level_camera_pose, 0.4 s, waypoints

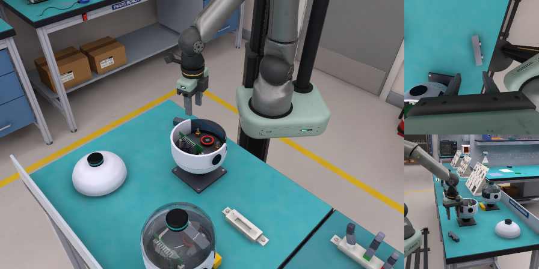R -26 677 881, 0 100 -1, 50 0 87, 50. Base. Camera 799, 0 67 74, 100 0 0
R493669470500600499550500587050 B500500500

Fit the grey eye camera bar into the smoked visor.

R487687480500600500540500592050
